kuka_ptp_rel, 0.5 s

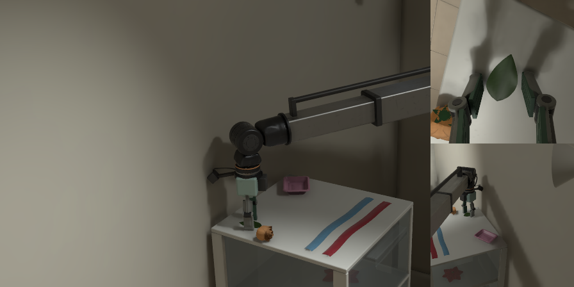R joints 36 86 218 218 0 -86 29, 777 -524 894, 0 0 -100, -90 -43 0, 45. Torso joints 687. Camera 2010 374 1708, -73 -59 -36, -60 79 -7

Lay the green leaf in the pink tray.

GRIP(34.9)
